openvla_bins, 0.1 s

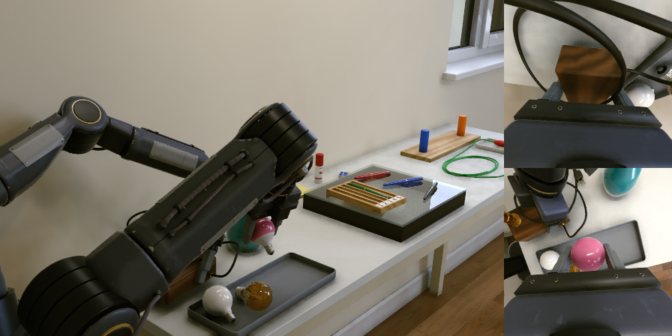R 16 135 1315, -24 77 60, 81 -18 56, 58. L -145 222 1358, -31 94 -12, 82 20 -53, 80. Camera 696, 2 -94 -33

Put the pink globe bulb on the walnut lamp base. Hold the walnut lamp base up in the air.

122 114 117 145 124 140 130 130 118 123 128 122 126 162
